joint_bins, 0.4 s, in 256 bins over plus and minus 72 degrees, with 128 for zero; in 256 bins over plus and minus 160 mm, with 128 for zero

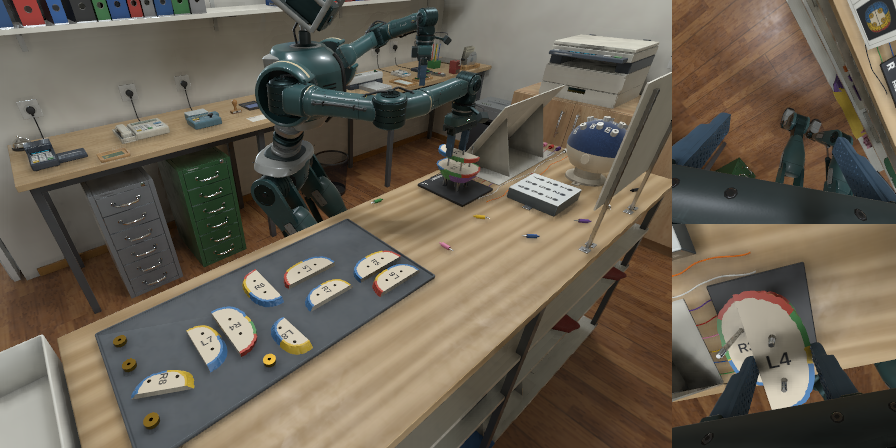R joints 89 10 -85 67 -93 94 91, 538 -22 151, 0 0 -100, -55 -83 0, 57. L joints 123 72 -99 114 -71 106 -125, 368 331 284, 0 0 -100, 19 -98 0, 110. Torso joints 368. Base. Camera 531 -1229 642, -26 79 -56, 95 31 -2

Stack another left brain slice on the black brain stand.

122 128 125 128 124 122 128 108 128 128 128 128 128 128 128 255 128 128 128 128
